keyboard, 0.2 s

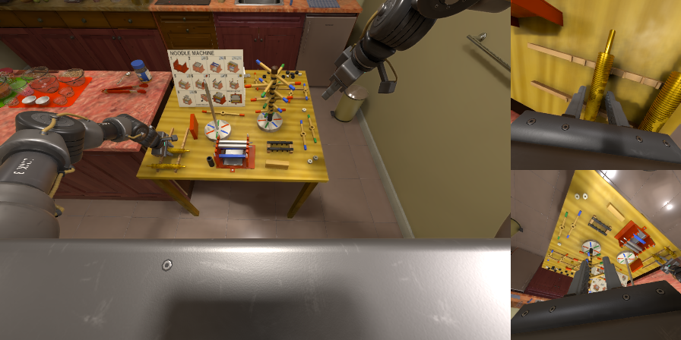R 221 321 451, -18 92 35, -71 12 -70, 26. L -444 720 534, 1 94 35, -2 35 -94, 36. Base. Head 0 60. Camera 751, 0 87 50, 100 0 0

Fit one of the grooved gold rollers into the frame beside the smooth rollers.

L> x36
